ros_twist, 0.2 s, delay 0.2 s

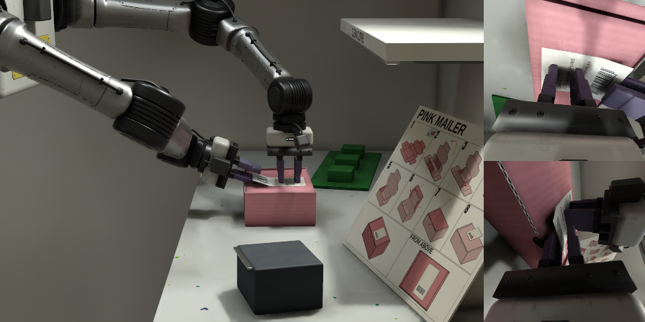R 520 121 92, 93 12 -34, 33 4 94, 12. L 595 130 85, 0 0 -100, -99 -13 0, 24. Base. Camera 691 -1551 502, -11 97 -22, 99 12 0

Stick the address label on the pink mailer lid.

right_twist: {linear: {x: -0.114, y: -0.013, z: 0.031}, angular: {x: 0.00, y: 0.00, z: 0.00}}
right_gripper: {position: 0.012}
left_twist: {linear: {x: 0.000, y: 0.000, z: 0.000}, angular: {x: 0.00, y: 0.00, z: 0.00}}
left_gripper: {position: 0.024}
cmd_vel: {linear: {x: 0.000, y: 0.000}, angular: {z: 0.00}}
